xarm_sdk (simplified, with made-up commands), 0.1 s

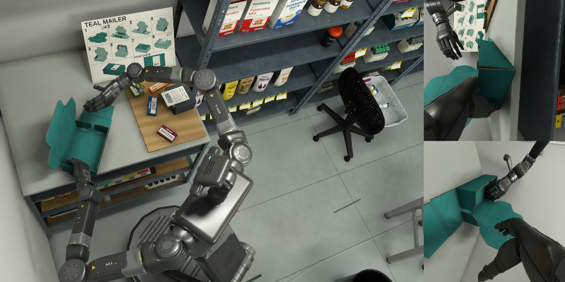R 661 -141 1011, 78 38 -50, -44 90 0, 96, tips 15 -12 123, 21 105 124, 4 106 125, -12 101 122, -29 102 103. L 545 134 885, 66 20 -72, -39 92 -10, 7, tips 12 -48 123, 21 -70 124, 4 -68 125, -13 -69 122, -27 -71 109. Base. Camera 29 537 2620, 6 -46 -88, -82 -53 22
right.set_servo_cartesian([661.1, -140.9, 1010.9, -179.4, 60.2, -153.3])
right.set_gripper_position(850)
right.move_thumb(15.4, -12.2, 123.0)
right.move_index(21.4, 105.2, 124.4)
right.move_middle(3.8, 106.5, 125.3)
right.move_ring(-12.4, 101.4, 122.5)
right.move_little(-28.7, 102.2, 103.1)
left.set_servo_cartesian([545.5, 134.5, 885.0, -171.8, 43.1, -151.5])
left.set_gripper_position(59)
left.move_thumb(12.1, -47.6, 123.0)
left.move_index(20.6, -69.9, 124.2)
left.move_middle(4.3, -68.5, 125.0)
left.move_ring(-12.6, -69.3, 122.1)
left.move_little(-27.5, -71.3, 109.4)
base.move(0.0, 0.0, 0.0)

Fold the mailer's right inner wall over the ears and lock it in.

right.set_servo_cartesian([662.7, -140.9, 1009.5, -179.5, 60.2, -153.3])
right.move_thumb(15.5, -12.5, 123.0)
right.move_index(21.4, 105.5, 124.4)
right.move_middle(4.1, 105.9, 125.3)
right.move_ring(-13.0, 107.0, 121.5)
right.move_little(-28.0, 103.7, 102.3)
left.set_servo_cartesian([546.8, 134.8, 884.2, -171.8, 43.1, -151.5])
left.set_gripper_position(4)
left.move_thumb(16.3, -58.5, 118.5)
left.move_index(20.6, -69.5, 124.2)
left.move_middle(4.4, -66.0, 124.3)
left.move_ring(-12.5, -66.7, 121.6)
left.move_little(-27.4, -70.1, 109.3)
